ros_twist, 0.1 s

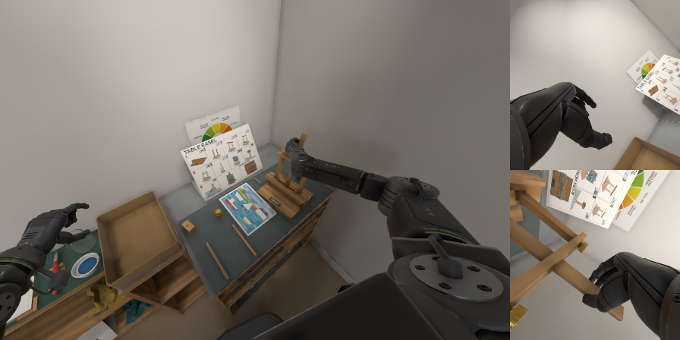R 639 -433 314, 41 -86 -30, 90 44 -3, 19, tips 13 22 104, 18 53 105, 3 54 105, -11 53 103, -24 49 92. L 481 299 400, 63 -13 -77, -75 16 -64, 34, tips 13 -7 104, 12 -71 105, 5 -37 63, -8 -33 56, -18 -33 50. Base. Head -20 45. Camera 130 -29 793, 66 -25 -71, -35 -94 0

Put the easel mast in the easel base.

right_twist: {linear: {x: 0.001, y: 0.002, z: -0.023}, angular: {x: 0.00, y: 0.00, z: 0.00}}
right_gripper: {position: 0.004}
right_thumb: {thumb_x: 0.000, thumb_y: 0.000, thumb_z: 0.000}
right_index: {index_x: 0.000, index_y: 0.000, index_z: 0.000}
right_middle: {middle_x: 0.000, middle_y: 0.000, middle_z: 0.000}
right_ring: {ring_x: 0.000, ring_y: 0.000, ring_z: 0.000}
right_little: {little_x: 0.000, little_y: 0.000, little_z: 0.000}
left_twist: {linear: {x: 0.000, y: 0.000, z: 0.000}, angular: {x: 0.00, y: 0.00, z: 0.00}}
left_gripper: {position: 0.034}
left_thumb: {thumb_x: 0.000, thumb_y: 0.000, thumb_z: 0.000}
left_index: {index_x: 0.000, index_y: 0.000, index_z: 0.000}
left_middle: {middle_x: 0.000, middle_y: 0.000, middle_z: 0.000}
left_ring: {ring_x: 0.000, ring_y: 0.000, ring_z: 0.000}
left_little: {little_x: 0.000, little_y: 0.000, little_z: 0.000}
cmd_vel: {linear: {x: 0.000, y: 0.000}, angular: {z: 0.00}}
head: {pan: 0.00, tilt: 0.00}
